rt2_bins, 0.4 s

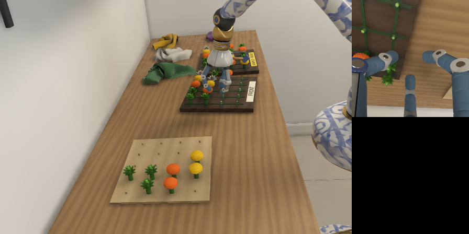R 508 -254 104, 15 1 -99, 41 91 7, 42, tips 0 -29 147, 25 15 147, -25 14 146. Base. Camera 469 1045 663, 14 -88 -45, -99 -10 -11

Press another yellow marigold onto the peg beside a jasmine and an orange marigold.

0 141 203 129 129 125 134 179 128 128 128 128 128 128 128 128 128 128 128 128
